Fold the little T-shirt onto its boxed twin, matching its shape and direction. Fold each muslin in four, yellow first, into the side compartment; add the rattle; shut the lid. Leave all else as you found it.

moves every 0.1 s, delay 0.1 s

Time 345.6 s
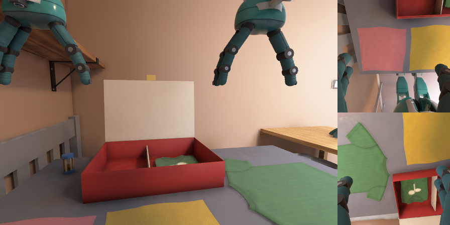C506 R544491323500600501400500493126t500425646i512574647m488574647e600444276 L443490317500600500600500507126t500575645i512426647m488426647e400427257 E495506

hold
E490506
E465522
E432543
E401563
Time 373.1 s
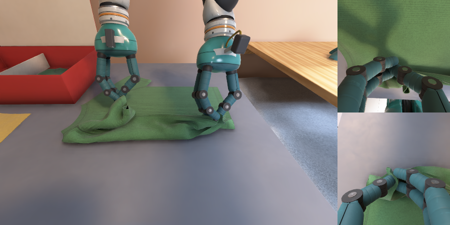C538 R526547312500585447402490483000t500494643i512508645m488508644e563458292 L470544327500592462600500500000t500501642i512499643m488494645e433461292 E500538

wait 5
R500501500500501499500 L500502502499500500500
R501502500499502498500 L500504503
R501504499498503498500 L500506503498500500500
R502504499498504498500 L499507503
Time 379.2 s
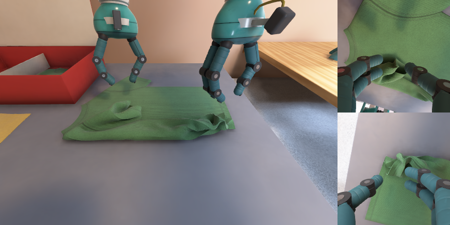C538 R532538316505599491409501458035t500473646i512526647m488525647e574432286 L472538336497597475591513540035t500526646i512474647m488474647e437455292 E500538

R501502493507485501500 L502502498498485504500
R501500494508485501500 L502502498499485504500
R501500494508485501500 L503501499499485505500
R500501493508484502500e507494496 L503502498499485505500
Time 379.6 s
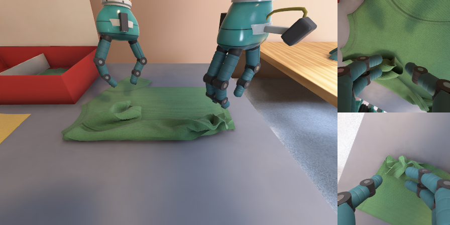C538 R532538313505600502419505441035t500473646i512526647m488526647e574428284 L473539335497596472580519557035t500527646i512474647m488474646e439456292 E500538

R501502494507484502500e513500497 L502502498499485505500
R501501494507484501500e515502497 L502501499499484505500
R500500494508484500500e512501497 L503501499499484504500
R500502493507484498500e505501499 L502503498498485504500
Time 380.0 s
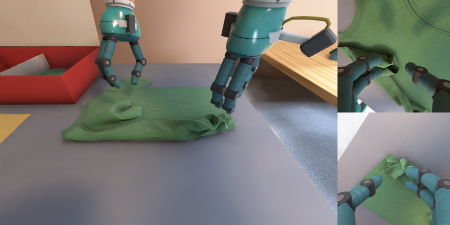C538 R532539311501599514436511424035t500473646i512526647m488526647e580428282 L474540335497595470563525573035t500527646i512474647m488474646e441457292 E500538

R500503494507485496500 L502502498498485505500
R500502495507485496500e498502501 L502501499499485505500
R500503495506485496500e504506502 L502502498499486504500
R500504495506485496500e502506502 L502502498499486504500
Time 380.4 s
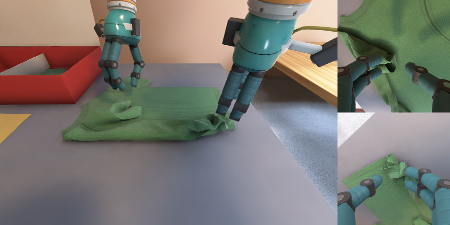C538 R532540309502597524456522413035t500473646i512526647m488526647e580429283 L475541334497594467544531585035t500527646i512474647m488474646e443459293 E500538

R500504495506486496500 L502501499499486504500
R500504495506486496500 L502501499499486504500
R500506495506487496500 L502503498498487504500
R500505495506487496500 L502501499499488504500
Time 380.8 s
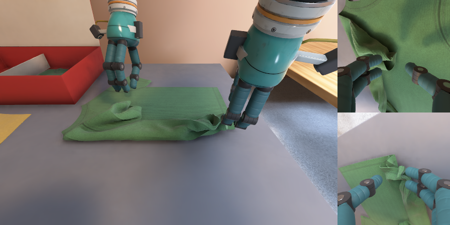C538 R532542307502594533476532408035t500473646i512526647m488526647e579430284 L476542333499594465523535591035t500527646i512474647m488474646e445460292 E500538

R500505496505488496500 L502501499499488504500
R500505496505488496500e502508503 L502501498499488503500
R500504497505489497500e507512503 L501502498499489503500
R501503498504491498500e506510502 L500501499499491503500
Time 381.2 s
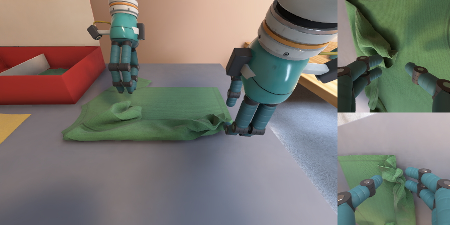C538 R532544305501592540494540409035t500473646i512526647m488526647e580434285 L477542333500593463505537593035t500527646i512474647m488474646e445460292 E500538

R501503498502494498500 L501501499499495502500
L501499500500498501500
hold
hold
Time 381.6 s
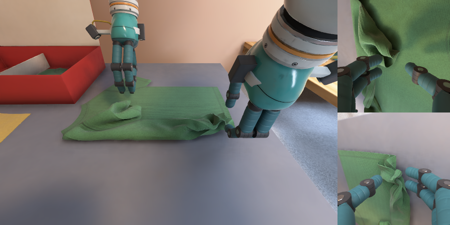C538 R530542304500591542500542409035t500473646i512526647m488526647e579433285 L475540332500593463500537593035t500527646i512474647m488474646e444458292 E500538

R500502501 L500503499
R499505502 L499506498
R499507502 L499508496
R499507503501500500500 L498509496
